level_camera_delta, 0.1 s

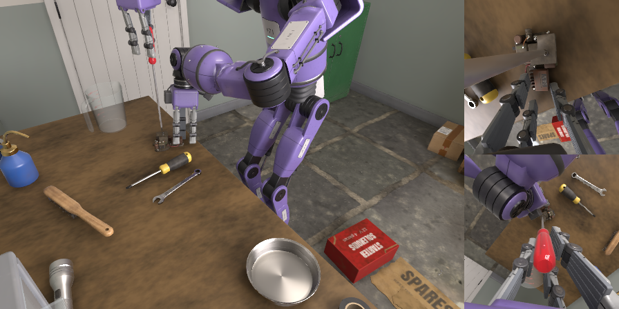R -240 294 890, 0 100 0, -44 0 -90, 18. L -160 586 882, -7 97 -23, -28 20 94, 30. Camera 612, 0 60 80, 100 0 0

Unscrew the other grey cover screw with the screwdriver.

R503500504501555499482 L500503499500500499494
